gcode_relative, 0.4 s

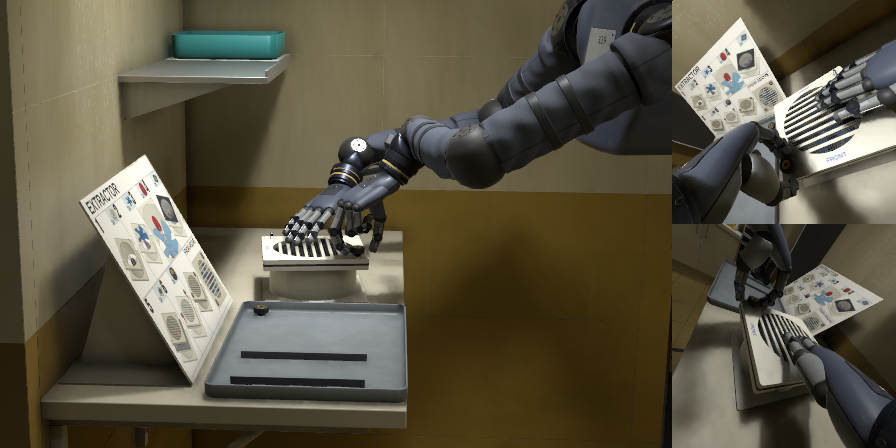R 521 -298 52, 5 20 -98, 61 77 19, 29, tips 56 104 74, 27 143 97, 4 153 102, -18 145 98, -40 123 85. L 487 -133 103, 0 -1 -100, -99 -17 0, 36, tips 15 -21 124, 24 -72 126, 6 -73 125, -10 -40 66, -22 -39 59. Camera 710 1782 563, -9 -97 -21, -100 9 1

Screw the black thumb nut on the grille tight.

T1 G91 G1 X0.0 Y-0.1 Z0.0 A0.0 B0.0 C0.0 S14.7
T2 G91 G1 X1.5 Y-0.7 Z-0.9 A0.0 B0.0 C0.0 S24.4
T2 M100 (thumb) -0.1 -5.9 0.0
T2 M100 (index) 0.0 6.9 0.0
T2 M100 (middle) 1.0 4.9 0.1
